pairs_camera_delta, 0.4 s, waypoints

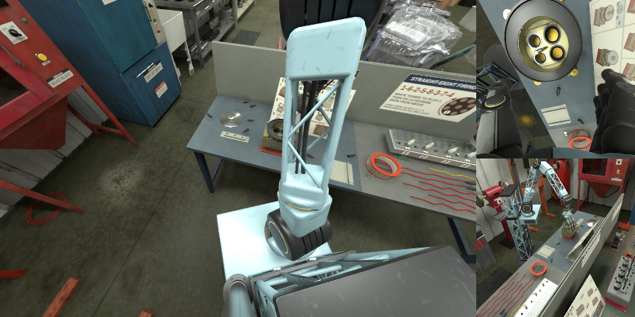R 309 -178 830, -2 56 83, 59 -66 46, 152, tips 0 -96 174, 30 93 177, 0 94 177, -30 94 176. Base. Camera 1615, 0 -55 -83

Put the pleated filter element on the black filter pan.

position x=+143 y=+46 z=-6 rotation rx=+0.4 ry=-1.1 rz=-2.7 thumb thumb_x=+0 thumb_y=+1 thumb_z=+1 index index_x=+0 index_y=+0 index_z=+1 middle middle_x=+0 middle_y=-1 middle_z=+0 ring ring_x=+0 ring_y=-1 ring_z=+1 | base forward=+0 left=+0 turn_left=+0.0
